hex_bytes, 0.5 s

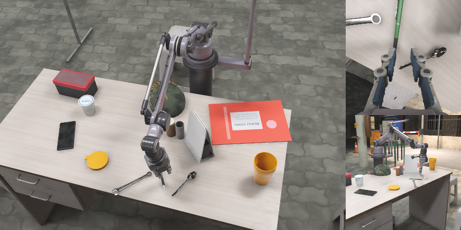R -122 1150 704, 9 98 16, 92 -14 37, 27. Camera 1228, -6 76 65, 100 7 0

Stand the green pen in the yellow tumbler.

6F675D9AF9568969C6BFC
